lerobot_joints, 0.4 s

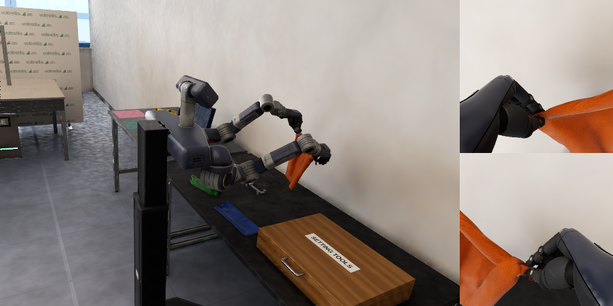R joints -33 76 50 80 -16 -83 -13, 676 -84 1179, 30 48 -83, 95 -3 32, 0, tips 16 41 125, 25 52 126, 3 49 126, -12 47 122, -27 49 109. L joints 16 90 -45 74 34 -82 24, 677 100 1270, 44 6 -89, -88 19 -43, 0, tips 14 -40 125, 21 -50 126, 3 -48 126, -13 -47 122, -28 -49 110. Torso joints 597. Base. Camera -475 -1376 1799, 43 83 -35, 90 -43 8
{"right_j1.pos": -32.6, "right_j2.pos": 75.8, "right_j3.pos": 49.9, "right_j4.pos": 79.8, "right_j5.pos": -15.6, "right_j6.pos": -83.1, "right_j7.pos": -13.1, "right_grip.pos": 0, "right_thumb_x.pos": 16.3, "right_thumb_y.pos": 40.9, "right_thumb_z.pos": 124.8, "right_index_x.pos": 24.5, "right_index_y.pos": 51.8, "right_index_z.pos": 126.2, "right_middle_x.pos": 3.3, "right_middle_y.pos": 48.7, "right_middle_z.pos": 125.6, "right_ring_x.pos": -12.3, "right_ring_y.pos": 46.6, "right_ring_z.pos": 121.7, "right_little_x.pos": -27.3, "right_little_y.pos": 49.0, "right_little_z.pos": 109.3, "left_j1.pos": 16.3, "left_j2.pos": 90.1, "left_j3.pos": -45.4, "left_j4.pos": 74.3, "left_j5.pos": 33.5, "left_j6.pos": -82.2, "left_j7.pos": 24.5, "left_grip.pos": 0, "left_thumb_x.pos": 13.7, "left_thumb_y.pos": -40.3, "left_thumb_z.pos": 124.6, "left_index_x.pos": 21.4, "left_index_y.pos": -49.8, "left_index_z.pos": 125.5, "left_middle_x.pos": 3.2, "left_middle_y.pos": -48.3, "left_middle_z.pos": 125.9, "left_ring_x.pos": -13.0, "left_ring_y.pos": -46.6, "left_ring_z.pos": 122.0, "left_little_x.pos": -27.8, "left_little_y.pos": -48.7, "left_little_z.pos": 109.6, "t1.pos": 596.8, "forward.pos": 0.0, "left.pos": 0.0, "turn_left.pos": 0.0}

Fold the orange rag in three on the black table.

{"right_j1.pos": -34.9, "right_j2.pos": 74.4, "right_j3.pos": 55.8, "right_j4.pos": 83.2, "right_j5.pos": -11.0, "right_j6.pos": -84.9, "right_j7.pos": -8.8, "right_grip.pos": 0, "right_thumb_x.pos": 17.0, "right_thumb_y.pos": 63.1, "right_thumb_z.pos": 115.5, "right_index_x.pos": 20.0, "right_index_y.pos": 37.3, "right_index_z.pos": 120.2, "right_middle_x.pos": 4.5, "right_middle_y.pos": 43.0, "right_middle_z.pos": 122.2, "right_ring_x.pos": -12.3, "right_ring_y.pos": 46.5, "right_ring_z.pos": 121.7, "right_little_x.pos": -28.0, "right_little_y.pos": 48.4, "right_little_z.pos": 109.2, "left_j1.pos": 14.7, "left_j2.pos": 93.9, "left_j3.pos": -45.2, "left_j4.pos": 74.2, "left_j5.pos": 33.6, "left_j6.pos": -86.2, "left_j7.pos": 24.1, "left_grip.pos": 0, "left_thumb_x.pos": 17.4, "left_thumb_y.pos": -61.3, "left_thumb_z.pos": 115.9, "left_index_x.pos": 19.7, "left_index_y.pos": -37.9, "left_index_z.pos": 120.8, "left_middle_x.pos": 4.6, "left_middle_y.pos": -41.5, "left_middle_z.pos": 122.5, "left_ring_x.pos": -13.0, "left_ring_y.pos": -46.5, "left_ring_z.pos": 122.0, "left_little_x.pos": -27.8, "left_little_y.pos": -48.7, "left_little_z.pos": 109.6, "t1.pos": 596.8, "forward.pos": -0.1, "left.pos": -0.1, "turn_left.pos": 0.0}
